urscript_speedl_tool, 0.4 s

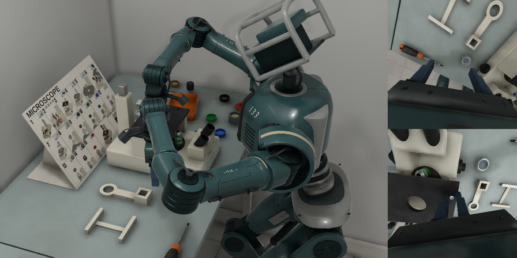R -125 988 1421, -1 100 0, 2 0 -100, 19. L -119 982 1221, -1 100 0, 3 0 100, 84. Base. Camera 1161, -1 56 83, 100 1 0

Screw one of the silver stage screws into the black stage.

speedl(in_tool([0.000, -0.001, 0.001, -0.01, 0.00, -2.02]), a=5) # right
rq_move(212) # right
speedl(in_tool([0.000, 0.000, 0.000, 0.00, 0.00, 0.00]), a=5) # left
rq_move(61) # left
set_base([0.000, 0.000, 0.000])
